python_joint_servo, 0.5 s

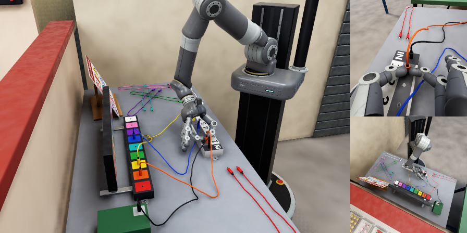R joints 22 49 -26 130 56 86 -109, 424 -85 854, 40 68 -61, 83 -55 -7, 3, tips 0 -16 161, 30 99 175, 0 11 161, -30 94 176. Torso joints 778. Base. Camera 1370 367 1535, -74 -47 -48, -53 85 -1
arm.servo_j([0.380, 0.858, -0.457, 2.276, 0.982, 1.497, -1.910])
arm.gripper.move(0.003)
arm.move_thumb(0.000, -0.016, 0.161)
arm.move_index(0.030, 0.099, 0.175)
arm.move_middle(0.000, 0.011, 0.161)
arm.move_ring(-0.030, 0.094, 0.176)
torso.move(0.778)
base.move(0.000, 0.000, 0.000)

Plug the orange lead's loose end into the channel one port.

arm.servo_j([0.379, 0.859, -0.456, 2.276, 0.984, 1.495, -1.913])
arm.gripper.move(0.018)
arm.move_thumb(0.000, -0.024, 0.160)
arm.move_index(0.030, 0.109, 0.169)
arm.move_middle(0.000, 0.019, 0.161)
arm.move_ring(-0.030, 0.105, 0.171)
